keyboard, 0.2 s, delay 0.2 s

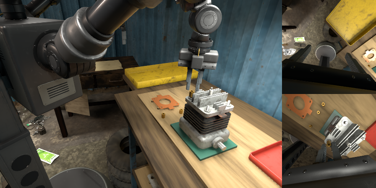R 175 245 500, 0 100 0, 95 0 -32, 19. L -148 195 1024, 0 100 0, 80 0 -61, 110. Camera 1297, 0 48 88, 100 0 0

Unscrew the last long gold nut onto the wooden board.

R> f1 e22
